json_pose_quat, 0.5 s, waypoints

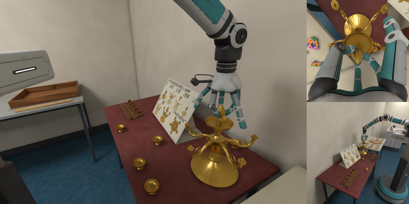R 660 354 283, 0 0 -100, 77 64 0, 24, tips 0 -19 146, 89 -29 145, 12 17 146, -12 16 146, -100 -32 140. Base. Camera 501 -152 544, -15 91 -40, 99 14 -7
{"arm": {"position": [0.660, 0.354, 0.283], "rotation": [0.000, -0.425, -0.905, 0.001], "gripper": 0.024, "thumb": [0.000, -0.019, 0.146], "index": [0.089, -0.029, 0.145], "middle": [0.012, 0.017, 0.146], "ring": [-0.012, 0.016, 0.146], "little": [-0.100, -0.032, 0.140]}, "base": [0.000, 0.000, 0.000]}

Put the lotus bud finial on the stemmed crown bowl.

{"arm": {"position": [0.659, 0.353, 0.282], "rotation": [-0.001, -0.817, -0.576, -0.001], "gripper": 0.009, "thumb": [0.000, 0.005, 0.131], "index": [0.090, -0.030, 0.145], "middle": [-0.003, -0.003, 0.131], "ring": [0.001, -0.004, 0.131], "little": [-0.100, -0.032, 0.141]}}
